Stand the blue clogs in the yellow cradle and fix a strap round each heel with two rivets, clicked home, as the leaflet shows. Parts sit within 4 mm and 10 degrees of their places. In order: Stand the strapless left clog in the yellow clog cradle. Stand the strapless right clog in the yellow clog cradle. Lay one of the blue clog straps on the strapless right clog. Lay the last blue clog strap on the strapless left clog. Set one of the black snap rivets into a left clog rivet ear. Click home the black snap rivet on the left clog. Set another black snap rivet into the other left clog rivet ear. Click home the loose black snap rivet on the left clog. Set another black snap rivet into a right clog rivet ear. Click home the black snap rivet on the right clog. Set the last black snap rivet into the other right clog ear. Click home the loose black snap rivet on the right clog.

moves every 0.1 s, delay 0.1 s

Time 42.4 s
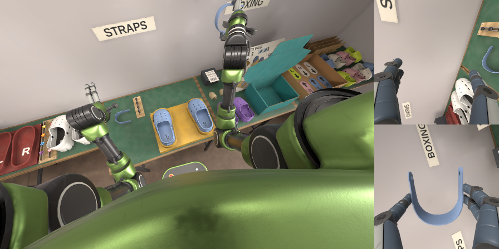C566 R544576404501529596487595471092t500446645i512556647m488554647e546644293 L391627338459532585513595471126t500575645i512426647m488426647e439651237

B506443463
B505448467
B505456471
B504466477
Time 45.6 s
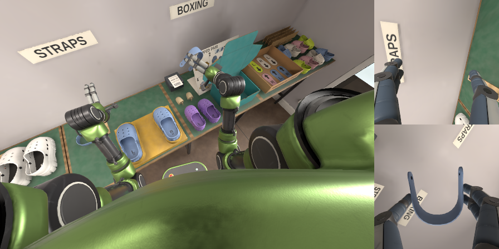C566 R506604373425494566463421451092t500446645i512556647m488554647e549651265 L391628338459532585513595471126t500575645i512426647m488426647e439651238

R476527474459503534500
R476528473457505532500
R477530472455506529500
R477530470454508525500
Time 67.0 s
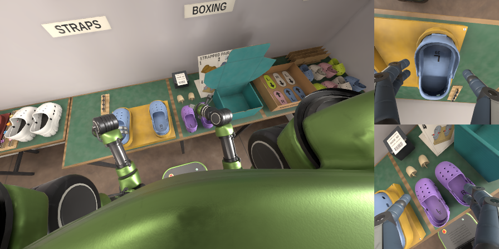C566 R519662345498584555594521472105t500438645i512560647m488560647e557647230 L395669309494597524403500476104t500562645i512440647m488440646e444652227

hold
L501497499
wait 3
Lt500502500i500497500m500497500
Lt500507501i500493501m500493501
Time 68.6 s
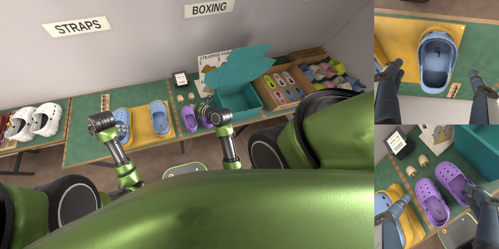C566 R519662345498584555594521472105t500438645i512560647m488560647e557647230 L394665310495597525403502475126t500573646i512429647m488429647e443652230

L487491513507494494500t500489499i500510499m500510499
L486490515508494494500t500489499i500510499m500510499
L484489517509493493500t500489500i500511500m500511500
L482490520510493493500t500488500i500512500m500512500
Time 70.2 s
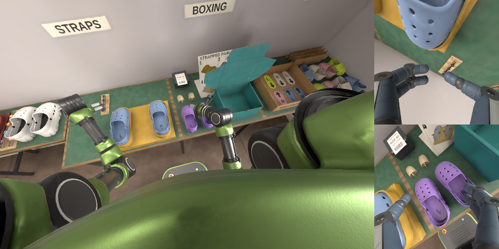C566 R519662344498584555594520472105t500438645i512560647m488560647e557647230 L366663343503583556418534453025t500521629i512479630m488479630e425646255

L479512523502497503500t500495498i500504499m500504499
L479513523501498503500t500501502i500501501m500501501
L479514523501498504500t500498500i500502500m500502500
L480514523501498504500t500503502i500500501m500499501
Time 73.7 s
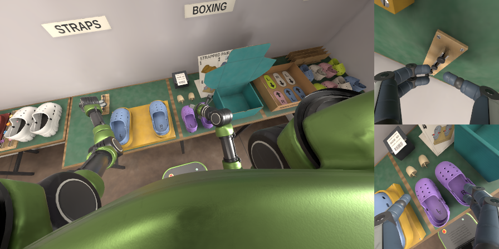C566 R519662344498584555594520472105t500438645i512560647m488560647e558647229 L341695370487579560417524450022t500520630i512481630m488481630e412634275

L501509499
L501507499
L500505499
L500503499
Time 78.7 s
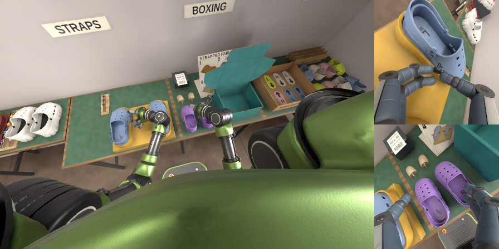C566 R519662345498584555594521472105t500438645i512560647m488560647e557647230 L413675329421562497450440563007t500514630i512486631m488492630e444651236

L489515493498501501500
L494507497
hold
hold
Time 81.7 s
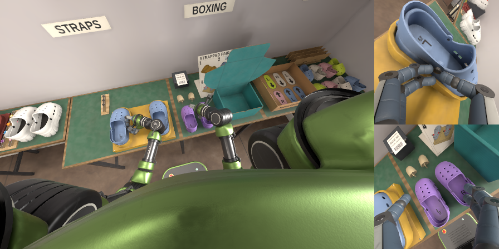C566 R519662345498584555594521472105t500438645i512560647m488560647e557647230 L405682324419558496455442568007t500513629i512486631m488492630e443652230

Lt500502501i500499500m500498500
Lt500503500i500497500m500497500
Lt500505500i500496500m500495500
Lt500503500m500494500
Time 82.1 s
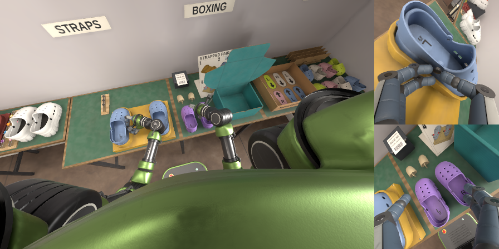C566 R519662345498584555594521472105t500438645i512560647m488560647e557647230 L405682324419558496455442568010t500515630i512485631m488491630e443652230

Lt500502500i500500499m500494500
Li500501500m500495500
L501500499
L503500500
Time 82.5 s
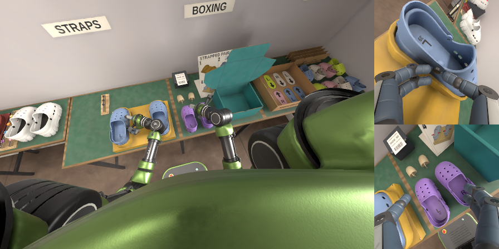C566 R519662345498584555594521472105t500438645i512560647m488560647e557647230 L405682324419558496455442568017t500518630i512482630m488485630e443652230

L506499501501502498500
L509497502502504493500
L509496503503506488500t500495500i500505500m500505500
L509495503504508484500
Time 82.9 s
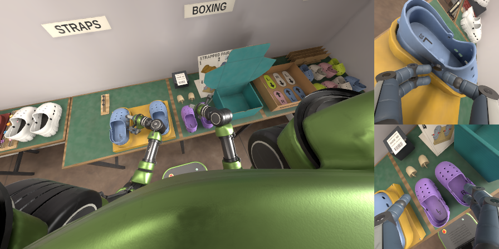C566 R519662344498584555594521472105t500438645i512560647m488560647e557647230 L407682325421561498455443568018t500518630i512483631m488483630e443652229

L506495502504508483500t500495500i500505500
L504496502504507485500t500495500i500505500m500505500
L501497501503505489500t500495500i500505500m500505500
L499498500t500495500i500505500m500505500
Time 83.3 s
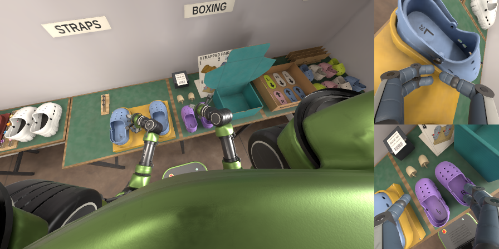C566 R519662345498584555594521472105t500438645i512560647m488560647e557647230 L409681326434575508450449570007t500512630i512488631m488488630e442651224

L497499499t500495500i500505500m500505500
L495500498t500498500i500502500m500502500
L494501497t500495497i500504498m500504498
L493503497t500489492i500509495m500508495
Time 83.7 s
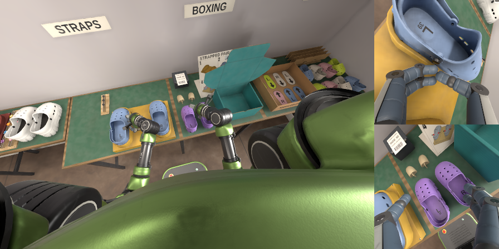C566 R519662345498584555594521472105t500438645i512560647m488560647e557647230 L409681326438578510450451571000t500507630i512494631m488494630e442651222

L492505497t500484487i500513492m500513492
L490507497i500512493
L489508496t500491494i500507497m500507496
L487508495t500496498i500503501m500503499
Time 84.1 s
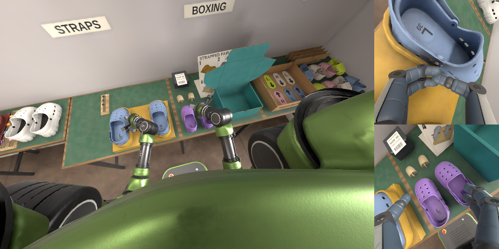C566 R519662345498584555594521472105t500438645i512560647m488560647e557647230 L406682326438578511450451571000t500501625i512498626m488498628e442651222

L487508496t500500501i500499504m500500501
Lt500504503i500496506m500497502
L491507496t500505503i500495507
L496507497m500498501
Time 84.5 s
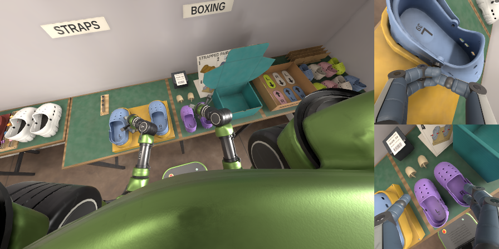C566 R518662344498584555594521472105t500438645i512560647m488560647e555647230 L404682326437577511450450571000t500502625i512499624m488496629e440651221

L501507499
L505505500t500504503i500494507
L507502500i500494506
L509496501
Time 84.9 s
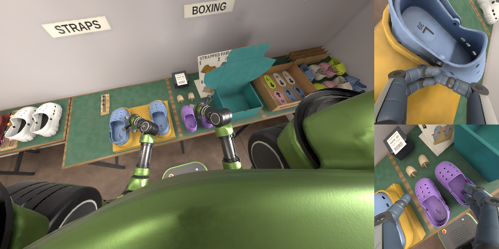C566 R519662344498584555594521472105t500438645i512560647m488560647e557647230 L407683326438577510450450571000t500505627i512498627m488494630e442651222

L509492501t500501500m500501500
L507491501t500494495i500505497m500506497
L504493500t500487490i500511493m500511493
Lt500484488i500514491m500513492
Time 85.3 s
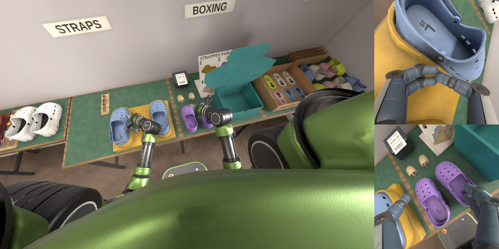C566 R519662345498584555594521472105t500438645i512560647m488560647e557647230 L410682327438578510450451571000t500506627i512494630m488495630e442651223

Lt500490493i500508495m500508495
Lt500496498i500504498m500504498
L500499499t500500501i500501500m500501500
Lt500504503i500498502m500498502
Lt500505503i500496502m500496502
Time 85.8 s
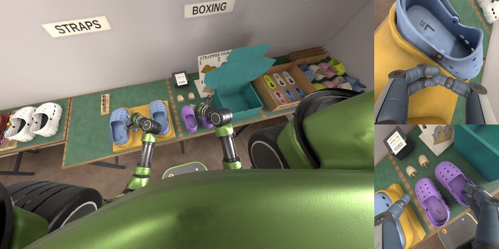C566 R519662345498584555594521472105t500438645i512560647m488560647e557647230 L411681327438578510450451571000t500502625i512497629m488497629e442651223

hold
R504494502506501500500 L502494500
R511484508516502499500 L506483501m500499500
R520471514528504497500 L508470502t500494496i500505497m500505497
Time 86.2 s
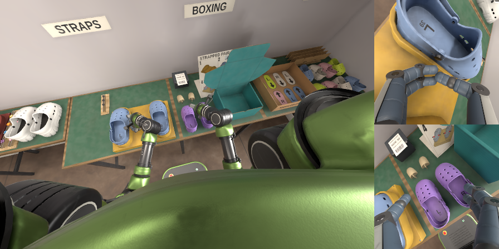C566 R520661345499581558594522472105t500438645i512560647m488560647e557647229 L411680327438578510450451571000t500506627i512494630m488494630e442651223

R527459519537507496500 L508459501t500487490i500511493m500511493
R533449520540511495500 L505451500t500485488i500514491m500513491
R537442520540514494500 L503446499t500491493i500509495m500509495
R537439522535516495500 L501448499t500496498i500504498m500504498
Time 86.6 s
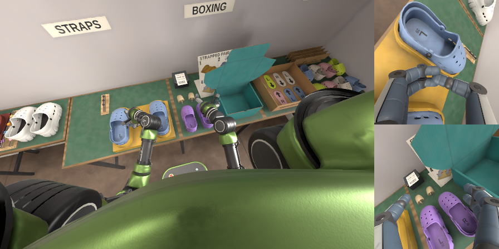C566 R530645353509549587592529474105t500438645i512560647m488560647e558643219 L413665328438578511450451571000t500501623i512498628m488498628e442652226

R536439526530516496500 L500455500t500500501i500501500m500501500
R535440531524515499500 L500469500t500503503i500498502m500498502
R535442534519513502500 L500483500t500505503i500496502m500496502
R539444535515512508500
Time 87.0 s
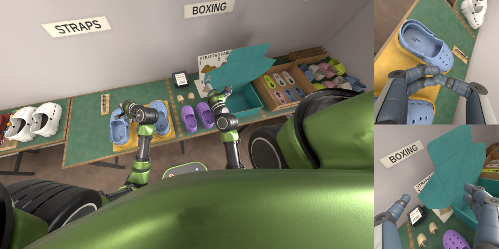C566 R543623363528516595588535468105t500438645i512560647m488560647e555644221 L413650328438578511450451571000t500503626i512496630m488496630e443652232

R544446534512511515500
R551453530508511518500
R559462526504511517500 Lt500494496i500506497m500505497
R565472521498511513500 Lt500487491i500511493m500511493
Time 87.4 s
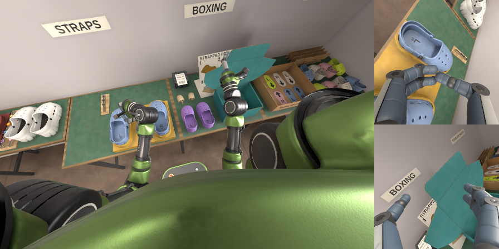C566 R560604375539510592575554463105t500438645i512560647m488560647e550650240 L414649327438578510450451571000t500506627i512494631m488494631e443652232

R568481516494511509500 Lt500484488i500514491m500513491
R563488512491511507500 Lt500490493i500509494m500509494
R553493508491510505500 Lt500496498i500504498m500504498
R537497504493507504500 Lt500499500i500501500m500501500
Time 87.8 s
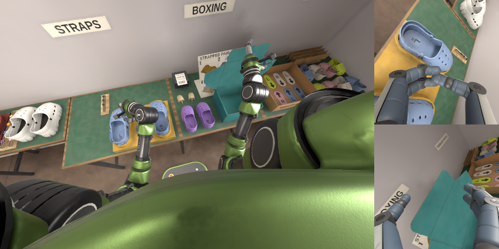C566 R583598382548521585563559450105t500438645i512560647m488560647e550652259 L413649327438578510450451571000t500500624i512498628m488498628e443652232

R520499501 Lt500503502i500498501m500498501
Lt500505503i500497502m500497502
Li500497501
hold
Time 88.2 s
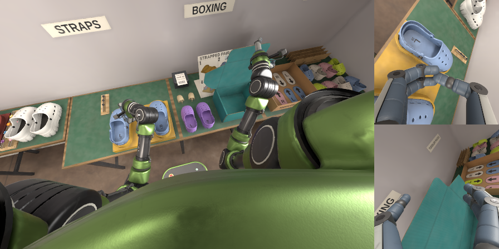C566 R591598382551526582559558444105t500438645i512560647m488560647e552651266 L413649327438578510450451571000t500504626i512495630m488495630e443652232

Li500499500m500499500
Lt500494496i500505497m500505497
R499499499 Lt500487490i500511493m500511493
R498499498 Lt500485488i500513491m500513491
Lt500491493i500509495m500508495
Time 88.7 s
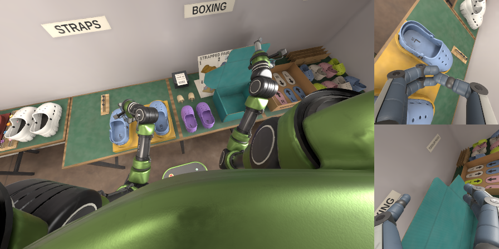C566 R591598382552526582559558444105t500438645i512560647m488560647e553651266 L413649327438578510450451571000t500502625i512496629m488497629e443652232

Lt500496498i500505498m500504498
Lt500499500i500501500m500501500
Lt500503502i500498501m500498501
Lt500505503i500497502m500496502
Li500497501
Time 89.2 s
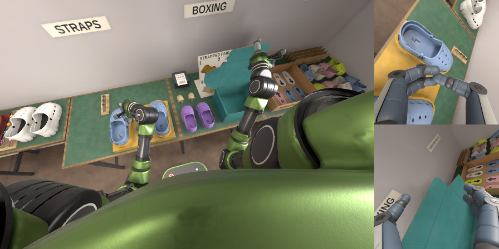C566 R590598382552526582559558444105t500438645i512560647m488560647e552651266 L414649327438578510450451571000t500503625i512496629m488496629e443652232

Li500498501m500498501 B501504500
B502511500
Lt500494496i500505497m500505497 B503519500
Lt500487490i500511493m500511493 B504527500
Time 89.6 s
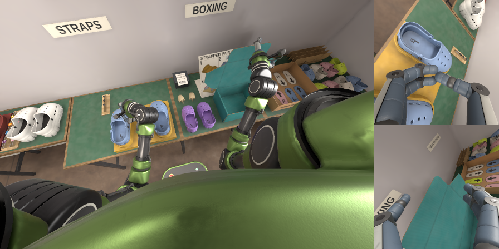C566 R590598382551526582559559444105t500438645i512560647m488560647e552651266 L413649327438578510450450571000t500506627i512494631m488494631e442652232

R495497498 Lt500485487i500514491m500513491 B506534500
Lt500490493i500509495m500509495 B507541500
Lt500496498i500504498m500504498 B508547500
Lt500499500i500501500m500501500 B508552500
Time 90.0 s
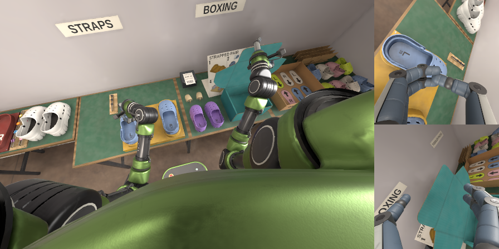C566 R590597382551526582559558444105t500438645i512560647m488560647e554651266 L413649327438578510450451571000t500501624i512498628m488498628e445652232

Lt500503502i500498501m500498501 B509557500
Lt500505503i500496502m500496502 B510562500
B511565500
Li500498501m500498501 B512567500
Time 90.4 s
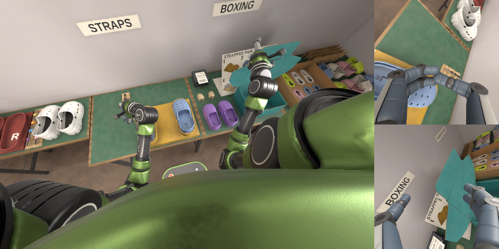C566 R590597382551526582559558444105t500438645i512560647m488560647e555651266 L413649327438578510450451571000t500504626i512495630m488495630e446652232

B512569500
Lt500494496i500505497m500505497 B511570500
Lt500487490i500511493m500511493 B511569500
Lt500484488i500513491m500513491 B511568500
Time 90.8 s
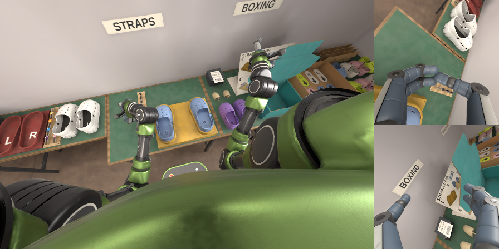C566 R590598382552526582559558444105t500438645i512560647m488560647e556651266 L414649327438578510450451571000t500504626i512496630m488495629e447652232

Lt500490493i500509495m500509495 B511567500
R500500499499500500500 Lt500496498i500504498m500504498 B511564500
Lt500500501i500501500m500501500 B510560500
Lt500503502i500498501m500498501 B509555500
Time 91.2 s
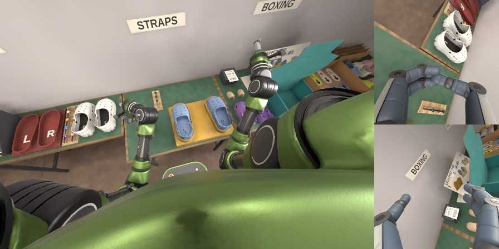C566 R590597382552526582559558444105t500438645i512560647m488560647e556651266 L414649327438578510450451571000t500501624i512497629m488497628e447652233

L502499499500500500500t500505503i500497502m500497502 B508550500
Lm500497501 B508545500
L502499499m500498501 B507539500
R502500500 B505531500
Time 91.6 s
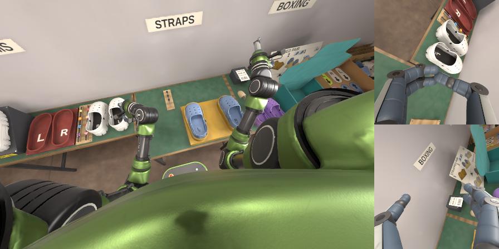C566 R590597382552526581559558444105t500438645i512560647m488560647e555651266 L414649327439578510449451571000t500505627i512495631m488494630e446652232

Lt500494496i500505497m500505497 B504524500
Lt500487490i500511493m500511493 B503516500
Lt500485488i500513491m500513491 B502509500
Lt500491493i500509494m500509495
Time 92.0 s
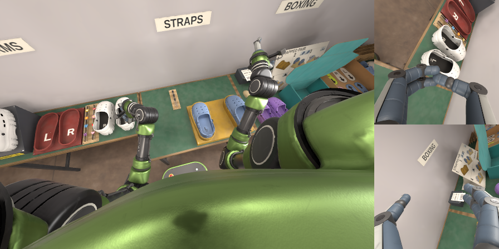C566 R590597382552526581559558444105t500438645i512560647m488560647e554651266 L414650327439578510449451571000t500501624i512497629m488497628e445652232

Lt500496497i500504497m500504498
Lt500499500i500501500m500501500
Lt500503502i500498501m500498501
Lt500505503i500497502m500496502
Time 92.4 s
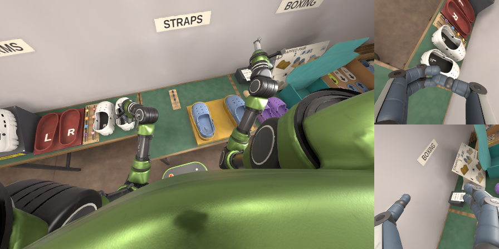C566 R590598382552527581559558444105t500438645i512560647m488560647e552651266 L413649327438578510450451571000t500502625i512497629m488497629e443652232

hold
Li500498501
hold
Lt500494496i500505497m500505497
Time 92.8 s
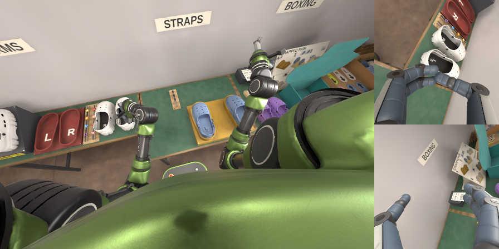C566 R590597382552526581559558444105t500438645i512560647m488560647e553651266 L414649327438578510449451571000t500506627i512494630m488494630e443652232

Lt500487491i500511493m500511493
Lt500485488i500513491m500513491
Lt500490493i500509494m500509495
L505502505503499497500t500495496i500505497m500505497
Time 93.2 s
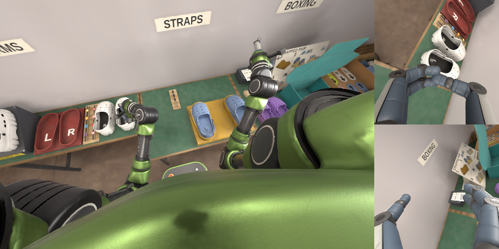C566 R590597382552526581559558444105t500438645i512560647m488560647e553651266 L413649327438578510450451571000t500500623i512498628m488498628e443652232

L514507515507496492500t500505501i500495501m500495501
L525513528513493485500t500517504i500485503m500485503
L535518539517490480500t500521505i500482503m500482503
L543521547520488476500
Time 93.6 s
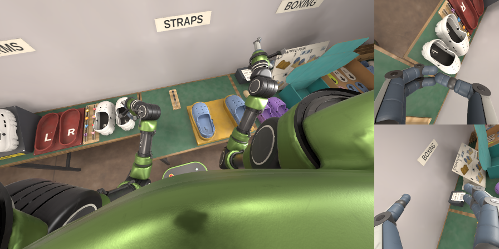C566 R590597382552526581559558444105t500438645i512560647m488560647e553651266 L420653334447584516440450563003t500510626i512490630m488490630e444651236

L547523551521485474500t500508502m500493501
L549523552521484473500t500502501i500498500m500498500
L549524552520482472500
L550524552519481472500
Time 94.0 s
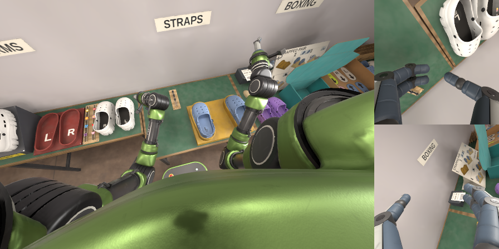C566 R590597382552527581559558444105t500438645i512560647m488560647e553651266 L437662353471591530416461537025t500522629i512480631m488480631e448649250

L550524552518480472500t500499500
L550524552517479473500i500501499m500501499
L550525551516478472500
L549528549515477473500m500501500
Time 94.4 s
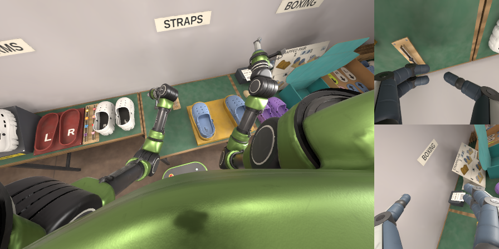C566 R590597382552527581559558444105t500438645i512560647m488560647e552651266 L456671373492589546401487508024t500521629i512480631m488480631e453645264

L547532545514477474500
L539534536512480478500
L527535525509486483500
L515534514505491489500
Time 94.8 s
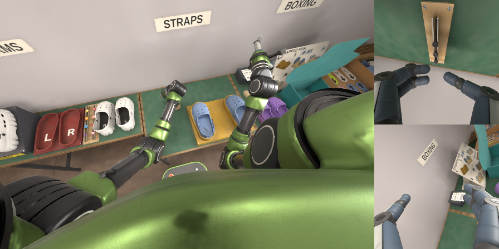C566 R590598382552527581559558444105t500438645i512560647m488560647e552651266 L472682389503581559403518481023t500521629i512480630m488481631e459638276

L507532505
L502524501
L500513499
hold
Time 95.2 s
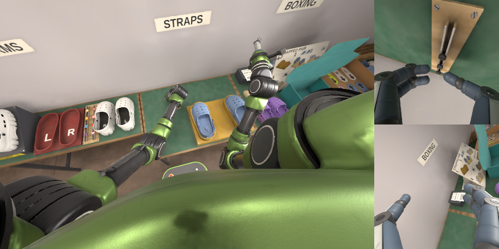C566 R590597382552527581559558444105t500438645i512560647m488560647e552651266 L475693392505579562406525476023t500521629i512480630m488481631e460635280

hold
hold
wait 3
L498499499
hold
